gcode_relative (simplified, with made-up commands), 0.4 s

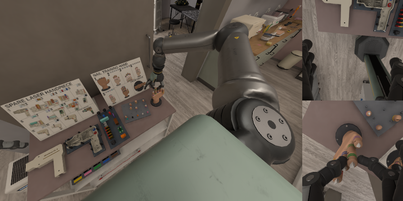R 531 -376 195, 3 3 -100, 75 66 4, 15, tips 0 -18 144, 23 78 145, 0 15 146, -23 78 145. L 427 338 390, 0 0 -100, 0 -100 0, 126, tips 0 76 145, 23 -74 147, 0 -74 147, -23 -74 147. Base. Head -35 53. Camera 115 -43 746, 49 -34 -80, -57 -82 0

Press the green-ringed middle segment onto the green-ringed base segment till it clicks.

T1 G91 G1 X0.0 Y0.3 Z11.7 A0.0 B0.0 C0.0 S16.9
T1 M100 (thumb) 0.0 -1.9 -0.6
T1 M100 (middle) 0.0 1.7 0.3
